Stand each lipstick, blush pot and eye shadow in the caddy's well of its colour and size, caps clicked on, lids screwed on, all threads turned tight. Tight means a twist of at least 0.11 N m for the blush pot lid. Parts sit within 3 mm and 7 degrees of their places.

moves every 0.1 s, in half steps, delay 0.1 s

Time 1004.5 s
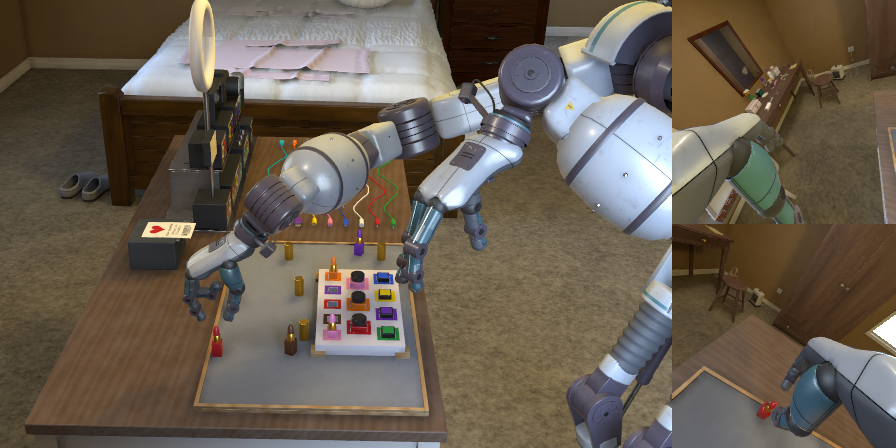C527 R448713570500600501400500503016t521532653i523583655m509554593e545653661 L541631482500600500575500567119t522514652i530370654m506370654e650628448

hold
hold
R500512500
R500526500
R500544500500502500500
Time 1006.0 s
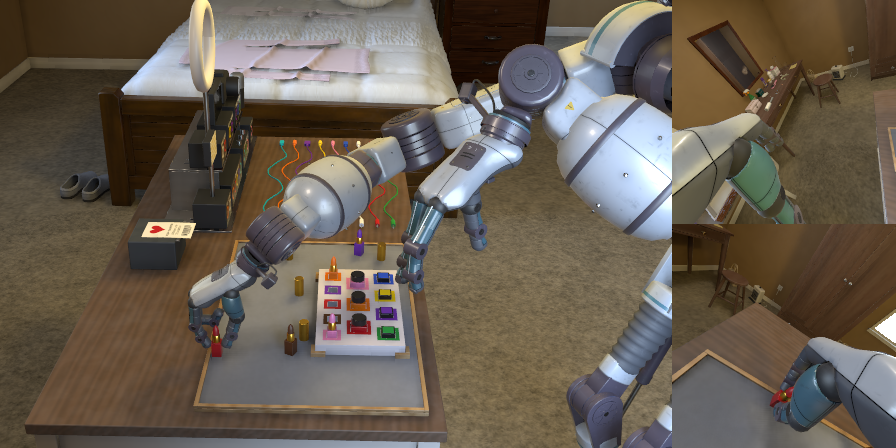C527 R448728570500600501400500503006t521539653i523577655m509554593e547658658 L541631482500600500575500567119t522514652i530370654m506370654e650628448

R500498500t500503499i500497499
R506488504500496500500t501508497i501492497m500500497
R512472507500490500500t502513496i502488496m500499496
R526454517497480499500i502488496
R536444525497472499500t501513496i502488496m500500496
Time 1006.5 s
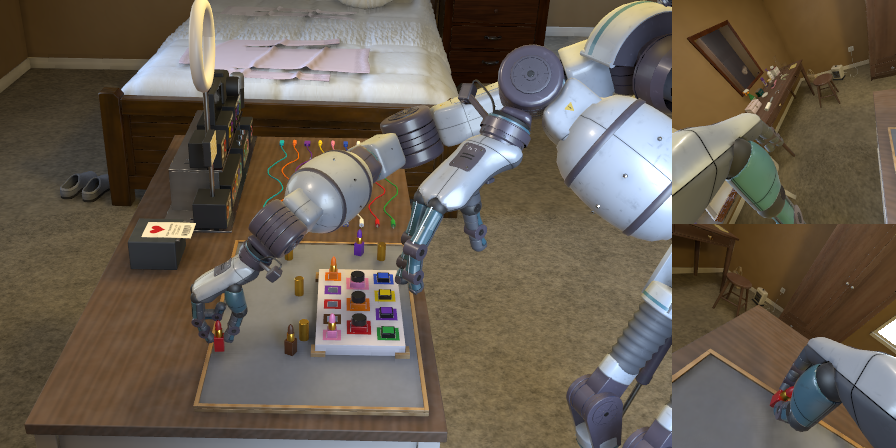C527 R450725571499600501400499498003t522541653i524575654m509554590e547658661 L541631482500600500575500567119t522514652i530370654m506370654e650628448

R543460531500466500500m500500496
R546480532500462500500m500500496e510488582
R548498531499462498500m500500496e513490580
R548500531499462498500e516490576
R550504532499462498500i502487496m500500496e518492571
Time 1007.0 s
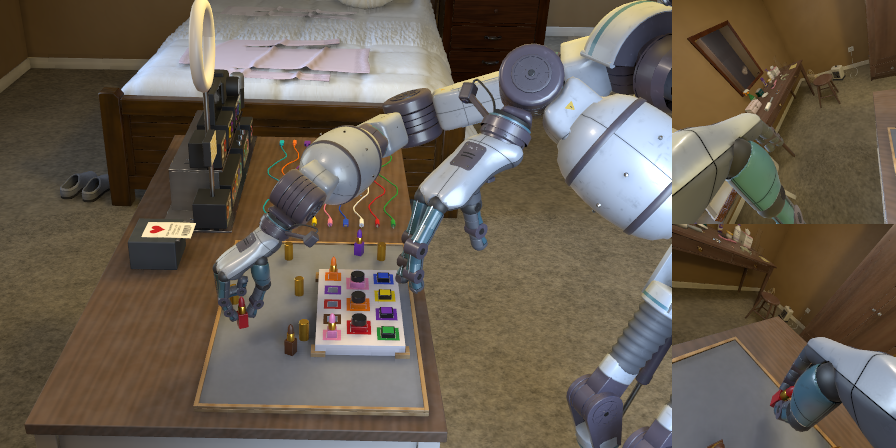C527 R462717578498600501406499467002t521542653i524575654m509554584e549654682 L541631482500600500575500567119t522514652i530370654m506370654e650627448

R548500533499462498500
R547500533498462496500m500501497
R548502533498462496500
R548502531499464498500
R548500531499464498500m500501498
